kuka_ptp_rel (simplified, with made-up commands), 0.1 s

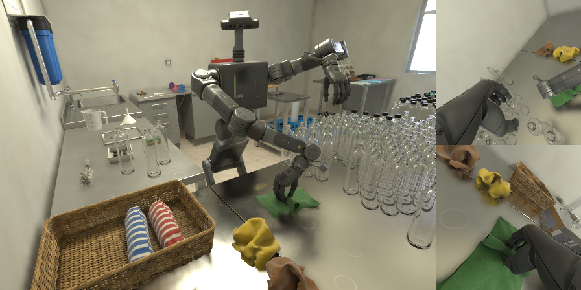R joints 65 -7 -99 44 56 -103 151, 484 -55 14, 0 -4 -100, -6 -100 4, 7, tips 16 37 123, 21 58 125, 4 60 125, -13 57 122, -28 59 110. L joints 124 56 -105 120 84 -68 52, 437 185 393, 0 0 -100, -97 26 0, 46, tips 15 -16 124, 21 -78 125, 4 -78 125, -13 -78 122, -27 -80 110. Torso joints 362. Base. Camera 1114 -633 604, -85 37 -38, 42 91 -4

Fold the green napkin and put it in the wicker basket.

R: PTP_REL {A1 -0.16, A2 -0.74, A3 0.03, A4 -1.64, A5 0.10, A6 -0.19, A7 -0.28}
R: GRIP(13.0)
R: SET_thumb({thumb_x 0.9, thumb_y 1.3, thumb_z -0.7})
R: SET_index({index_x 0.0, index_y -2.5, index_z -0.6})
R: SET_ring({ring_x 0.0, ring_y -3.3, ring_z 0.0})
R: SET_little({little_x -0.2, little_y -2.2, little_z 0.0})
L: GRIP(46.3)
